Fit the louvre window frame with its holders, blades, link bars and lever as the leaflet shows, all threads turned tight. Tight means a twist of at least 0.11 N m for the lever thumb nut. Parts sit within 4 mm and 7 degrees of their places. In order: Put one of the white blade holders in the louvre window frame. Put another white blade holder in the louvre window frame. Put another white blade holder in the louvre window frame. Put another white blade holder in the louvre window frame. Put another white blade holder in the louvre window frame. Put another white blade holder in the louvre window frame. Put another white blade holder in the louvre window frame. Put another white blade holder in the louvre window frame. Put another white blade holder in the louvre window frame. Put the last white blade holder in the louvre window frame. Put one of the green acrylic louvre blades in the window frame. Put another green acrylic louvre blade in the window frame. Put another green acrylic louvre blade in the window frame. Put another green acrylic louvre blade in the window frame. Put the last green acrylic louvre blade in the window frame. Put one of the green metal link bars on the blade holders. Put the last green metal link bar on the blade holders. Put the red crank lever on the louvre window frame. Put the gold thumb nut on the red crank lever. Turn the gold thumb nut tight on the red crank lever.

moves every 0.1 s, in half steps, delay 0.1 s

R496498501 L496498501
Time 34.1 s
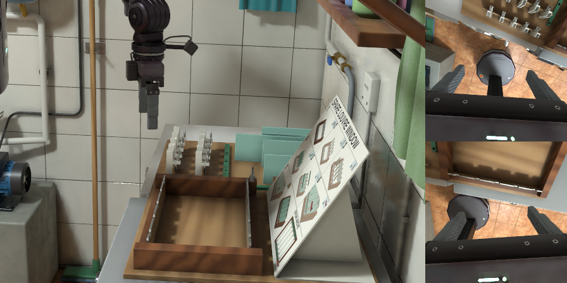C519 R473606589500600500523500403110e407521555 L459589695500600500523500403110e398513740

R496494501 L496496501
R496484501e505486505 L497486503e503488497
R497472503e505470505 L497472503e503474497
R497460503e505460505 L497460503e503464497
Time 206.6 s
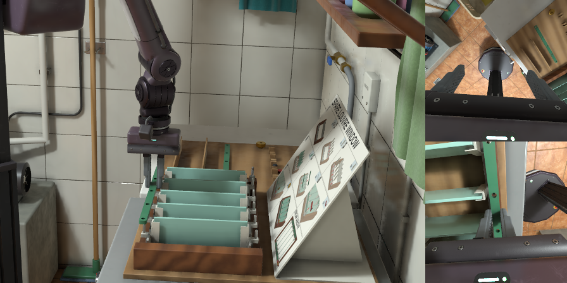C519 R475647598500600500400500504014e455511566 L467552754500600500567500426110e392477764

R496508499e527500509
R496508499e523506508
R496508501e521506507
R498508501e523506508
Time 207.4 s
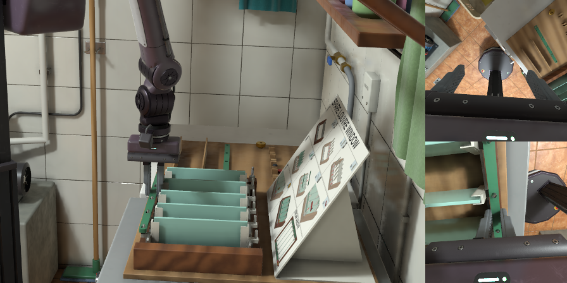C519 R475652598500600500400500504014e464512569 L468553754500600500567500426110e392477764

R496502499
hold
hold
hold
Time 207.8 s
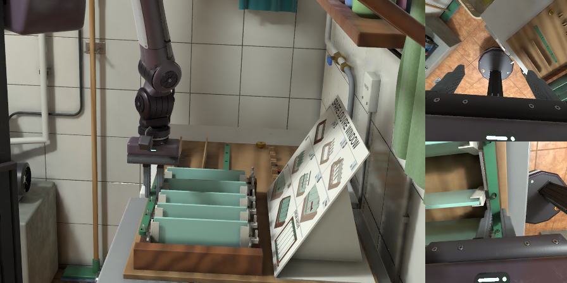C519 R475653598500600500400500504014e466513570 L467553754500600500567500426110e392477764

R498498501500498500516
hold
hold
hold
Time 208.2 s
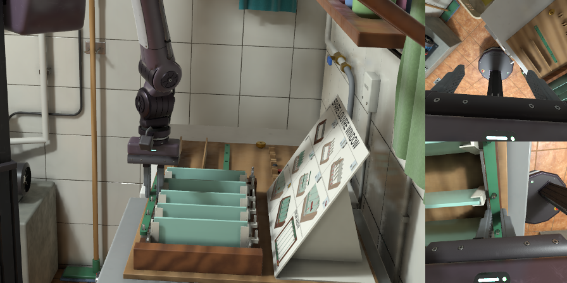C519 R475653598500600500400500503014e466513570 L468553754500600500567500426110e392477764

hold
hold
hold
hold
R498490501
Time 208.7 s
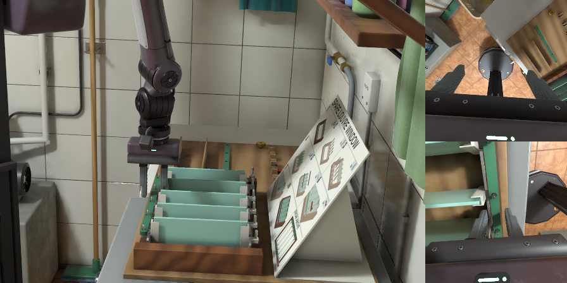C519 R475653598500600500400500504030e466513570 L468553754500600500567500426110e392477764

R496476501
R500456508
R508434523
R523436552e476484496
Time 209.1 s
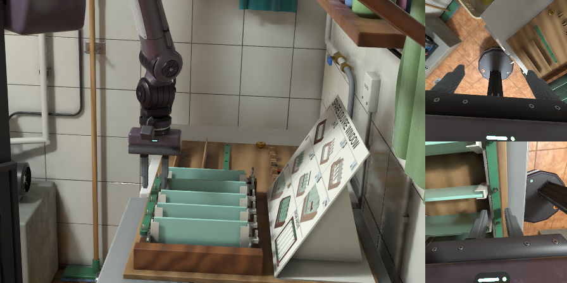C519 R476645599500600500400500504030e462509569 L468553754500600500567500426110e392477764

R540458586e519524501
R553480608e561554510
R558494613e583570523
R558500613e588576534
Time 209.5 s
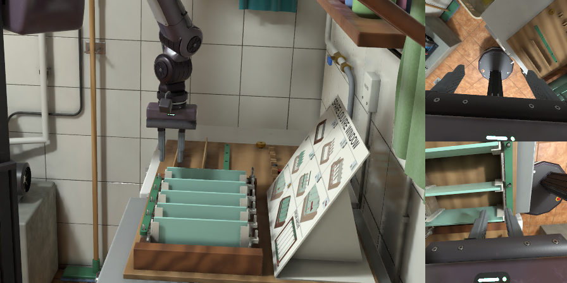C519 R486637618500600500400500503030e465511570 L467552754500600500567500426110e393477764

R556500613
R554496614
R550496613
R552498612
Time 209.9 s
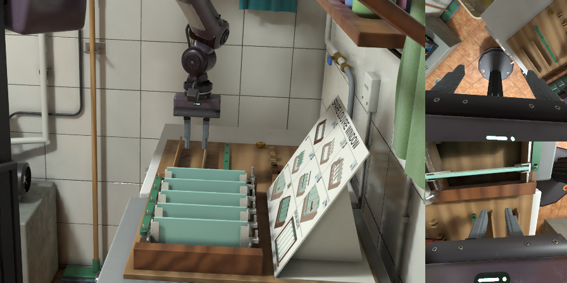C519 R499638643500600500400500504030e484527579 L468553754500600500567500426110e392477764

R554498614500502500500
R556504613
R555514609
R544532594
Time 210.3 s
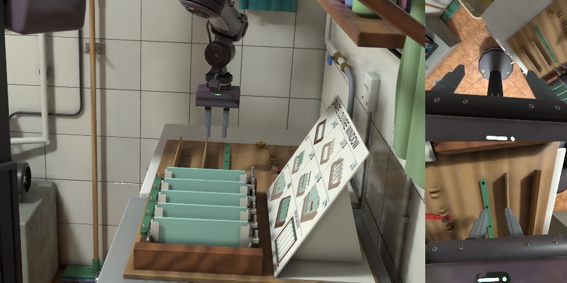C519 R512639668499600500400499505030e499539599 L468553754500600500567500426110e392477764

R529558569
R514566537e513530561
R504550513
R501526502
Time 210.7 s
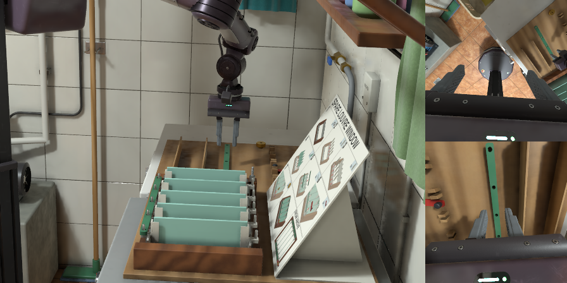C519 R519651682499600500400499505030e505547616 L468553755500600500567500426110e392476764

R497510497
hold
hold
hold
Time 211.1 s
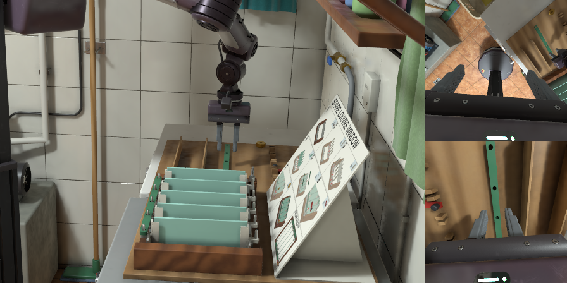C519 R519653682500600500400500505030e505548618 L467552754500600500567500426110e392476764

R498512499
R498526499
R498540499
R498550501
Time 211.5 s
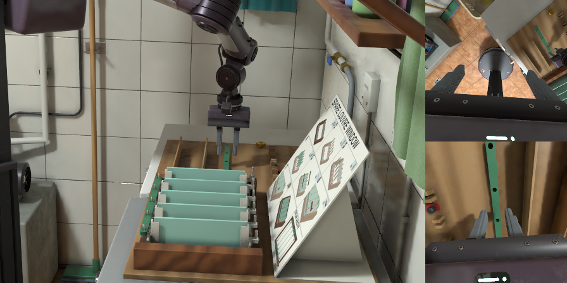C519 R519657682500600500400500504030e505550618 L468553754500600500567500426110e392476764

R498542499
R496524499
R498508501
R496502499
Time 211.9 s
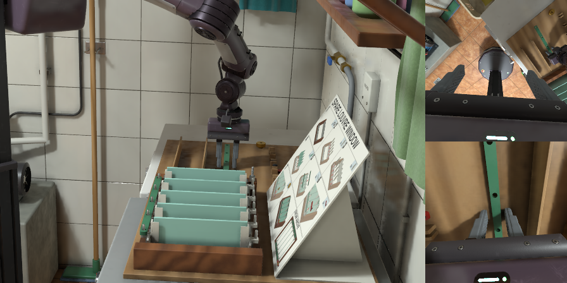C519 R519665682500600500400500505030e504554621 L468553754500600500567500426110e392476764

hold
R498498501500500500470
hold
hold
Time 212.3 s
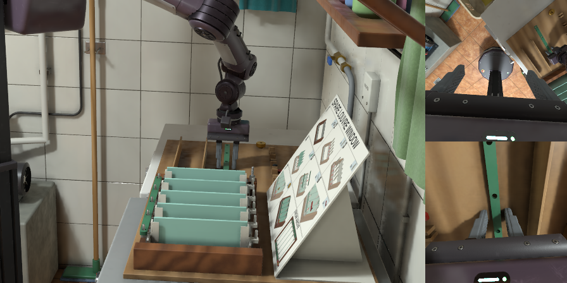C519 R519666682500600500400500505030e504554621 L467552754500600500567500426110e392476764

hold
hold
hold
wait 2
R496484499
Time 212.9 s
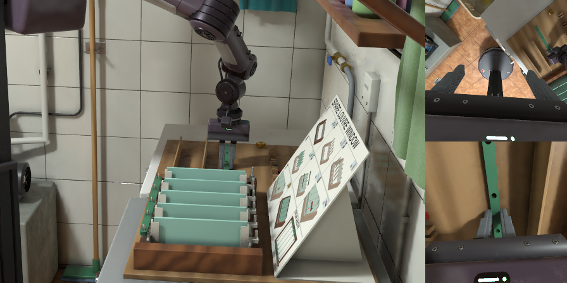C519 R519666682500600500400500504014e504554622 L468553754500600500567500426110e392476764

R496468499
R497442497
R499418490
R503402466
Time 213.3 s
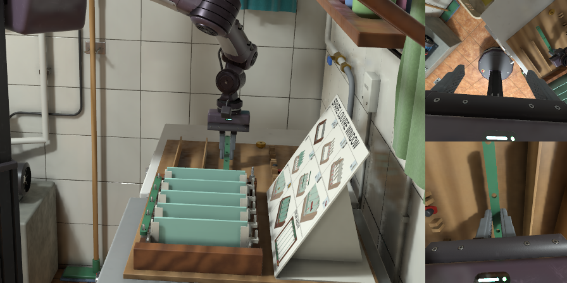C519 R519656681500600501400500504014e505551619 L468553754500600500567500426110e392476764

R506404438
R507434407
R509468383
R511490375
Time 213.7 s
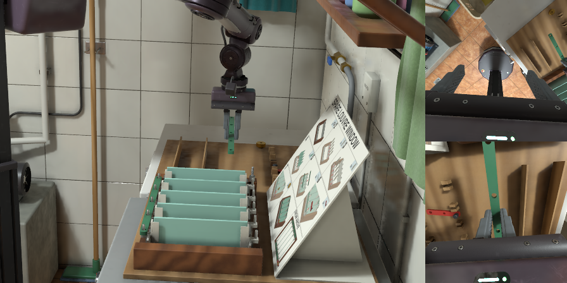C519 R521640665500600500400500504014e502540603 L467553754500600500567500426110e392476764

R513496374
R511498375
R511498375
R513498374
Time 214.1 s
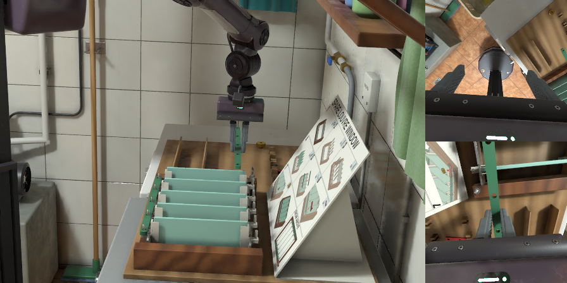C519 R524639637499600500400499504014e491531586 L468553754500600500567500426110e392477764

R513498374
R511498373e460476467
R511498373
R514498376499500498500
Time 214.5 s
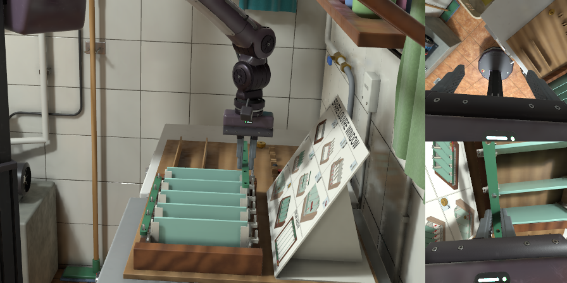C519 R527639609499600500400499504014e480523576 L468553754500600500567500426110e392477764

R512502376
R511512389
R507522407
R504528445
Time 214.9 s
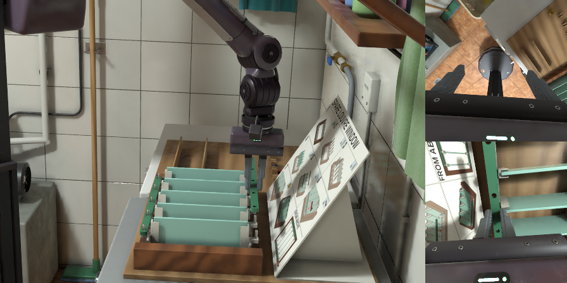C519 R530642583500600500400500504014e476520574 L467552754500600500567500426110e392477764

R499528482
R498516499
hold
hold
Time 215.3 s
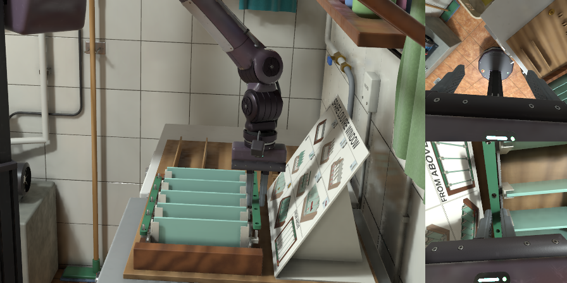C519 R531647578500600500400500504014e478522575 L468553754500600500567500426110e392477764

hold
R496498501
R496502501
R497506503
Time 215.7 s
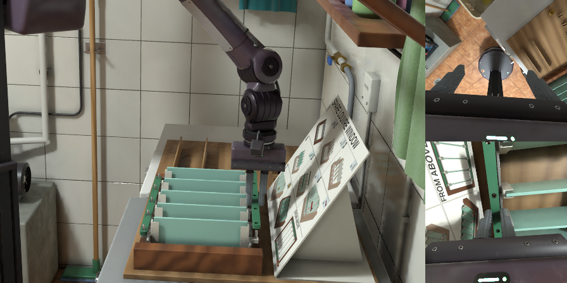C519 R531647578500600500400500504014e478522575 L467552754500600500567500426110e392477764

R498506501
R498506501
R496506499
R496506499
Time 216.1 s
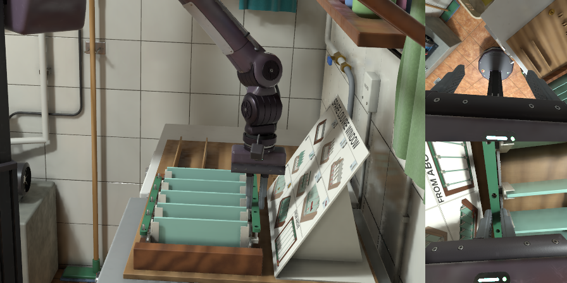C519 R531649578500600500400500504014e479523576 L468553754500600500567500426110e392477764

R498506501
R496508501
R496508501
R498506501
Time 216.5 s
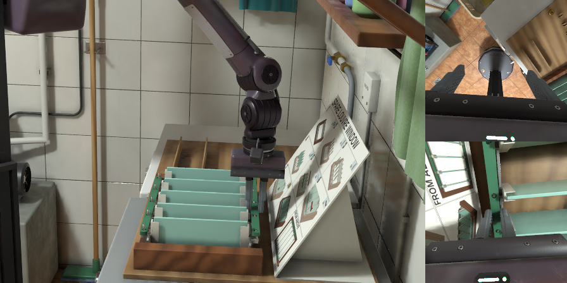C519 R530651578500600500400500504014e480524576 L468553754500600500567500426110e392477764

R498504501
R498504499
hold
R496500501
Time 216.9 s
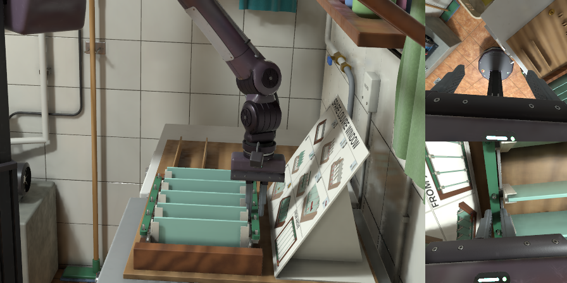C519 R531653578500600500400500504014e481524577 L468553754500600500567500426110e392477764

hold
hold
R498498501500500500516
hold
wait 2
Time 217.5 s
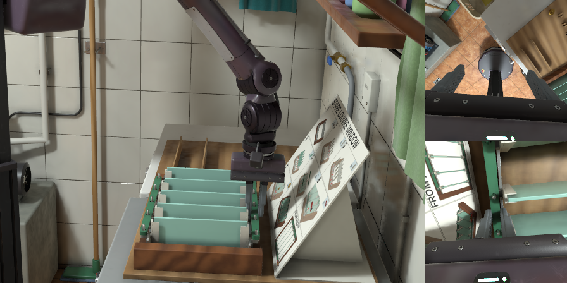C519 R531653578500600500400500504014e481525577 L468553754500600500567500426110e392477764

hold
hold
R496490501
R496476501
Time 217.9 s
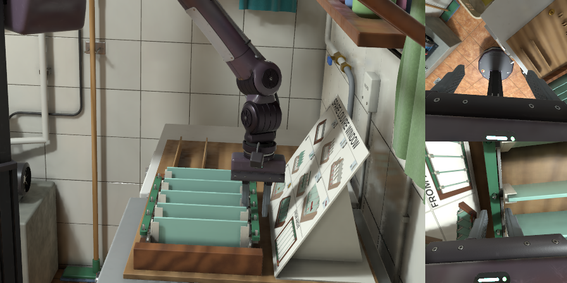C519 R531653578500600500400500504030e481525577 L468553754500600500567500426110e392477764

R494454510
R490432525500504500500e467478480
R485434558500516500500e467484480
R476456594500530500500
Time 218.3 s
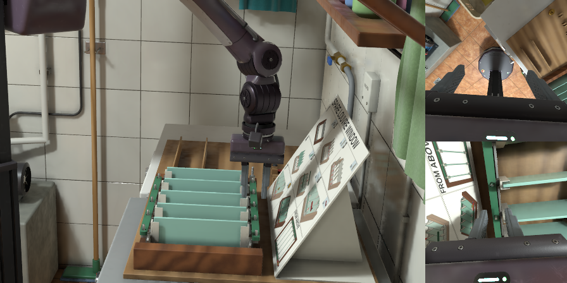C519 R530642582500600500400500507030e476520574 L468553754500600500567500426110e392477764

R479480618500544500500
R487494626501558502500
R506498627501564502500
R523498622500564500500
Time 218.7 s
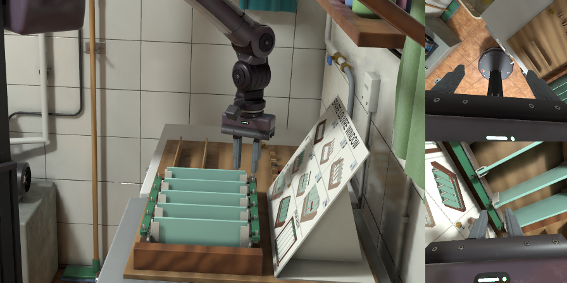C519 R527638608500600500410500543030e477522574 L467553754500600500567500426110e392477764

R541498617500566500500
R554498612500566500500
R561498610500566500500
R565498607500566500500
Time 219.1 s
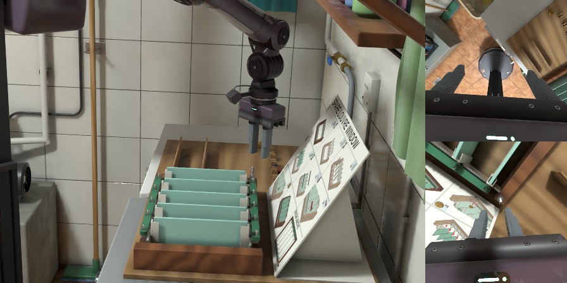C519 R538638634499600500442500581030e490531585 L468553754500600500567500426110e392477764

R567498606499564498500e561538601
R569496606499564498500e553532610
R568502604499562498500e546530622
R563514601500560500500
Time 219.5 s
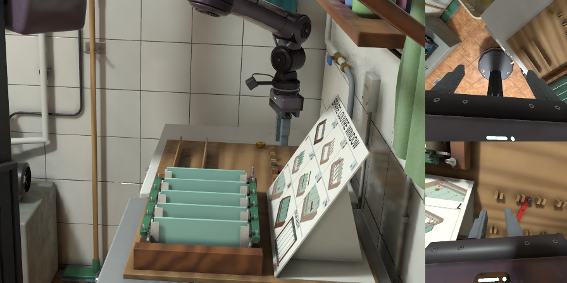C519 R554638658499600500488500599030e503539606 L468553754500600500567500426110e392477764

R553532587499548498500e524528641
R537558560499532498500
R524564535499518498500
R508552512499508498500
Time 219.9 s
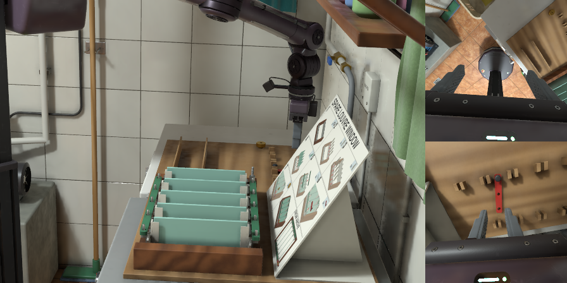C519 R565648675499600500520500598030e508546635 L468553755500600500567500426110e392476764

R500528500
hold
R493500496
R493498498
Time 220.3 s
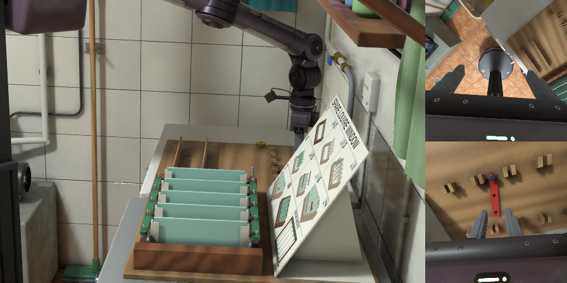C519 R566653676500600500522500598030e506551644 L467552754500600500567500426110e392476764

hold
hold
hold
hold
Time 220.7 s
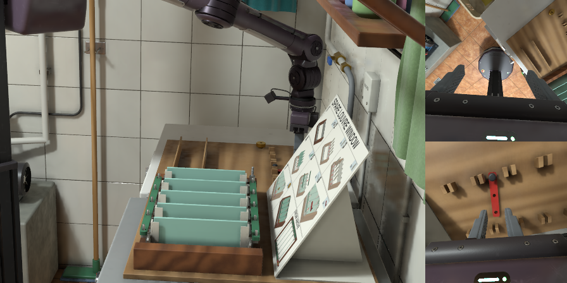C519 R566654676500600500521500598030e506551644 L468553754500600500567500426110e392477764

R491496496e501494504
R489494497e502494501
hold
hold
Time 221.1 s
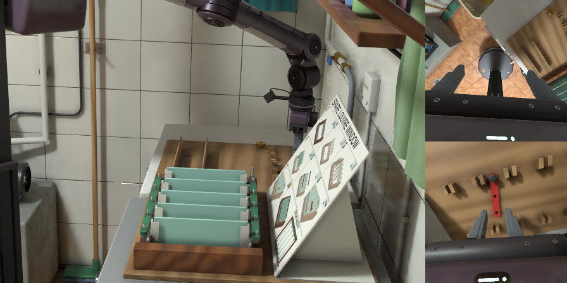C519 R565653675500600500522500598030e507550643 L468552754500600500567500426110e392477764

R494498500
hold
R494508500
R495520497
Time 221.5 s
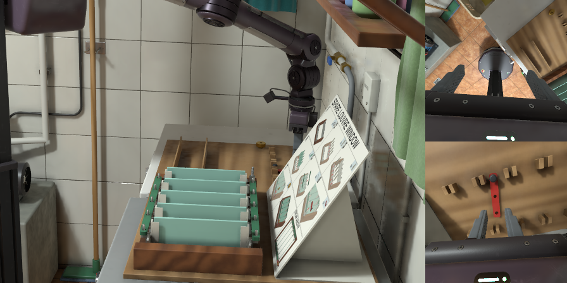C519 R565654675500600500521500598030e507550643 L468553754500600500567500426110e392477764

R495536497
R493550496500502500500
R494542500
R494522502
